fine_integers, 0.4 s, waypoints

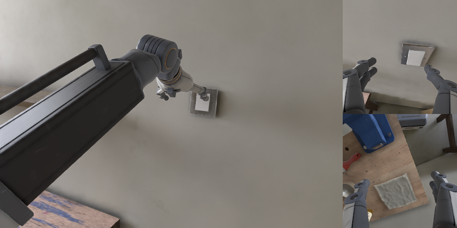R 683 -170 1081, 0 0 -100, 0 100 0, 126, tips 0 -75 146, 12 74 147, -12 74 147. L 784 370 1265, 81 40 -43, 44 -90 0, 103, tips 0 62 145, 12 -58 147, -12 -58 147. Camera 281 -81 1342, 69 69 -20, 71 -70 5
68348,-16967,108087,-3,-31390,5,12610,0,-7487,14559,1151,7361,14675,-1152,7361,14675,78408,36970,126509,-24015,-5618,-15234,10309,0,6225,14518,1151,-5795,14657,-1151,-5794,14657

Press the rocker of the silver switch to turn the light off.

68315,-16966,108107,-2,-31406,1,12610,0,-7487,14559,1152,7360,14675,-1151,7360,14675,71422,34991,126500,-24017,-5640,-15195,10517,0,6183,14539,1151,-6053,14628,-1151,-6053,14628
